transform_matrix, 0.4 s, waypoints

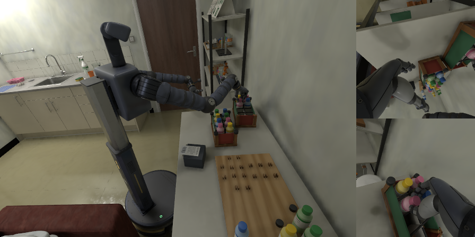R 734 -322 946, 0 0 -100, 98 -21 0, 20, tips 14 30 124, 24 65 125, 6 66 125, -10 43 56, -22 42 51. L 575 -93 972, -28 -96 7, 9 5 99, 96, tips 15 12 123, 21 -106 124, 4 -106 125, -13 -107 122, -28 -104 102. Base. Camera -310 -907 1572, 51 67 -54, 73 -67 -13
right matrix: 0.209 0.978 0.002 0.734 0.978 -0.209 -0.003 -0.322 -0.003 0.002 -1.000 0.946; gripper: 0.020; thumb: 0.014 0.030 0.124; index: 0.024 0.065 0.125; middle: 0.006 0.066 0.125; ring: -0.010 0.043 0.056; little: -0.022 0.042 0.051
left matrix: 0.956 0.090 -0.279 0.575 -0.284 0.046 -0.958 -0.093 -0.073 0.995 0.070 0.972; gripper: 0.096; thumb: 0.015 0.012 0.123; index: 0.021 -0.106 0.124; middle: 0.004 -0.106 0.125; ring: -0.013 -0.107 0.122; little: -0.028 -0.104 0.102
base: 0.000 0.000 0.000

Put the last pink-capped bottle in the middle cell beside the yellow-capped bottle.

right matrix: 0.210 0.978 0.000 0.734 0.978 -0.210 -0.003 -0.323 -0.003 0.001 -1.000 0.945; gripper: 0.029; thumb: 0.014 0.025 0.124; index: 0.024 0.070 0.125; middle: 0.006 0.071 0.125; ring: -0.010 0.043 0.055; little: -0.021 0.041 0.051
left matrix: 0.956 0.090 -0.279 0.575 -0.284 0.046 -0.958 -0.094 -0.073 0.995 0.070 0.972
